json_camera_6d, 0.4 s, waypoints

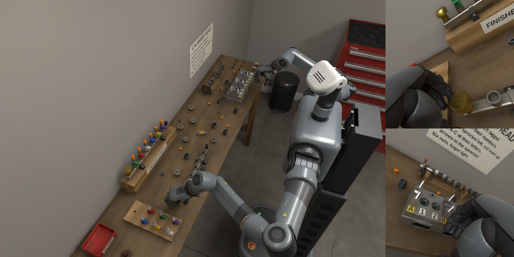R 415 -278 1741, -1 71 70, -71 -49 50, 36, tips 17 21 123, 26 73 125, 6 73 124, -13 40 66. L -62 321 1264, 0 71 71, 100 6 -5, 42, tips 17 -19 123, 27 -80 125, 6 -74 125, -13 -40 67. Base. Camera 1194, 0 -71 -71
{"right": {"position": [0.415, -0.278, 1.741], "rotation": [-0.702, 0.495, -0.512, -0.712, -0.495, 0.498], "gripper": 0.036, "thumb": [0.017, 0.021, 0.123], "index": [0.026, 0.073, 0.125], "middle": [0.006, 0.073, 0.124], "ring": [-0.013, 0.040, 0.066]}, "left": {"position": [-0.062, 0.321, 1.264], "rotation": [0.078, -0.705, 0.705, 0.997, 0.056, -0.053], "gripper": 0.042, "thumb": [0.017, -0.019, 0.123], "index": [0.027, -0.080, 0.125], "middle": [0.006, -0.074, 0.125], "ring": [-0.013, -0.040, 0.067]}, "base": [0.000, 0.000, 0.000]}

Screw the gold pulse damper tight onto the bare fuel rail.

{"right": {"position": [0.416, -0.279, 1.745], "rotation": [-0.702, 0.494, -0.513, -0.712, -0.493, 0.499], "gripper": 0.036, "thumb": [0.017, 0.020, 0.123], "index": [0.026, 0.072, 0.125], "middle": [0.006, 0.074, 0.124], "ring": [-0.013, 0.040, 0.067]}, "left": {"position": [-0.072, 0.306, 1.284], "rotation": [0.083, -0.705, 0.705, 0.997, 0.055, -0.062], "gripper": 0.037, "thumb": [0.016, -0.020, 0.124], "index": [0.026, -0.072, 0.124], "middle": [0.006, -0.074, 0.125], "ring": [-0.013, -0.040, 0.067]}, "base": [0.000, 0.000, 0.001]}
